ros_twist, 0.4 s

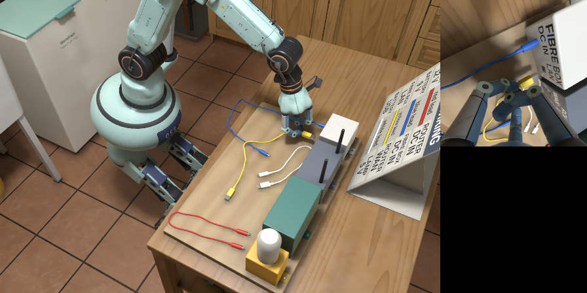R 517 10 909, 29 0 -96, 56 -81 17, 9, tips 0 1 137, -18 -10 95, -9 12 137. Base. Camera 767 -814 1825, -35 55 -76, 86 51 -3

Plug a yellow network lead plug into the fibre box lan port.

twist: {linear: {x: 0.014, y: 0.007, z: 0.003}, angular: {x: -0.06, y: -0.01, z: 0.13}}
gripper: {position: 0.008}
thumb: {thumb_x: 0.000, thumb_y: 0.000, thumb_z: 0.000}
index: {index_x: 0.000, index_y: 0.000, index_z: 0.000}
middle: {middle_x: 0.000, middle_y: 0.000, middle_z: 0.000}
cmd_vel: {linear: {x: 0.000, y: 0.000}, angular: {z: 0.000}}
